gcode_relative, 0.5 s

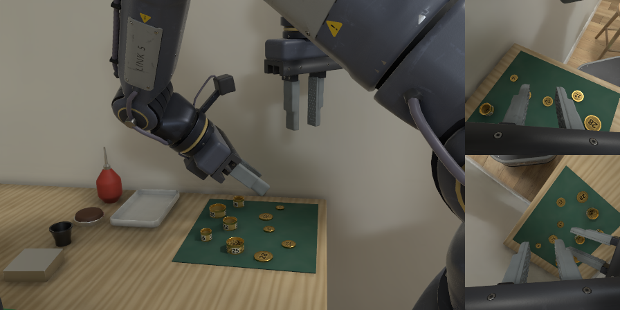R 444 85 189, 0 0 -100, 0 100 0, 31. L 483 148 92, -12 -73 -67, -95 27 -12, 32. Camera -64 503 347, 83 -47 -31, -51 -86 -3

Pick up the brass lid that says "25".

T2 G91 G1 X27.2 Y-31.8 Z-39.8 A-6.4 B8.0 C12.6 S32.0
